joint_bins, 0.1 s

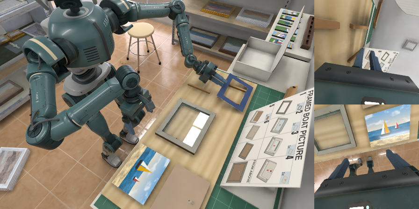R joints 79 42 -65 109 -100 106 -118, 459 -178 180, 15 0 -99, 0 -100 0, 110. L joints 84 52 -118 95 -14 -44 -153, 640 299 68, 95 1 -30, 31 0 95, 19. Torso joints 407. Base. Camera 741 -495 792, -35 53 -78, 85 53 -2

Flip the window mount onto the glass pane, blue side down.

128 128 128 128 128 128 128 255 128 128 128 128 129 129 128 3 128 128 128 128
